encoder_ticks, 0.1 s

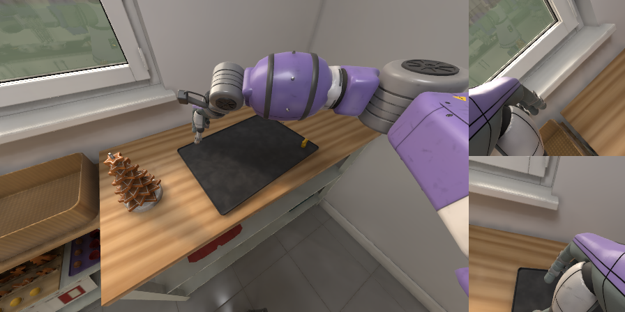R joints 111 26 -94 100 60 -56 81, 538 61 197, -5 34 -94, 98 17 1, 25, tips 15 19 125, 15 75 125, 6 43 74, -10 40 66. L joints 91 87 -41 105 80 -86 26, 441 447 345, 0 -1 -100, -99 -17 0, 96, tips 15 12 123, 21 -106 124, 4 -106 125, -13 -107 122. Torso joints 478. Base. Camera 142 -10 508, 68 -9 -73, -13 -99 0
3312,2347,983,3187,2729,1406,2968,25,15,19,125,15,75,125,6,43,74,-10,40,66,3081,3033,1586,3243,2960,1067,2343,96,15,12,123,21,-106,124,4,-106,125,-13,-107,122,478,0,0,2048

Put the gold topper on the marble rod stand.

3298,2386,981,3224,2671,1356,3070,28,15,17,125,14,75,125,6,43,74,-10,40,65,3080,3033,1585,3243,2959,1068,2343,96,15,12,123,21,-106,124,4,-106,125,-13,-107,122,478,0,0,2048
